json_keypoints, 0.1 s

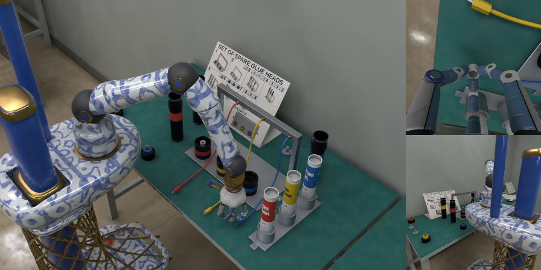R 307 -417 780, 0 0 -100, 98 -18 0, 16, tips 0 -17 146, 14 8 146, -13 8 146. Base. Camera -465 -1134 2132, 49 55 -68, 74 -67 0
{"arm": {"points": [307.7, -417.0, 899.6, 289.6, -413.6, 779.6, 325.1, -420.2, 779.5], "thumb": [0.0, -16.9, 146.0], "index": [14.2, 7.6, 146.3], "middle": [-12.9, 7.9, 146.5]}, "base": [0.0, 0.0, 0.000]}

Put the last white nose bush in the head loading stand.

{"arm": {"points": [350.0, -398.6, 930.1, 339.4, -395.9, 810.2, 360.1, -401.1, 810.1], "thumb": [0.0, -7.1, 141.6], "index": [-0.1, 0.0, 138.9], "middle": [-0.4, 0.0, 138.8]}}
